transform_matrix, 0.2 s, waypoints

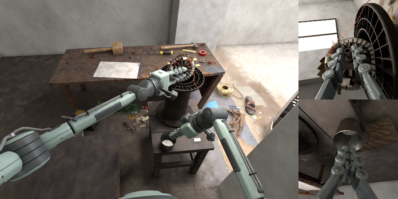R 517 -149 481, 28 38 -88, -74 67 5, 0. L 697 -200 678, 59 -80 -14, -20 3 -98, 15. Camera 149 -8 1091, 70 -7 -71, -9 -100 0
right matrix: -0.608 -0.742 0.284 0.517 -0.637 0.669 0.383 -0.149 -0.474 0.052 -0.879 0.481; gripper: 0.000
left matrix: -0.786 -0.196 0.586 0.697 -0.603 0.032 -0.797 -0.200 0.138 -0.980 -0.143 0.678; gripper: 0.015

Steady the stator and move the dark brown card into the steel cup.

right matrix: -0.609 -0.738 0.291 0.518 -0.631 0.673 0.386 -0.147 -0.480 0.051 -0.876 0.477
left matrix: -0.792 -0.197 0.578 0.697 -0.594 0.028 -0.804 -0.200 0.142 -0.980 -0.139 0.678; gripper: 0.000
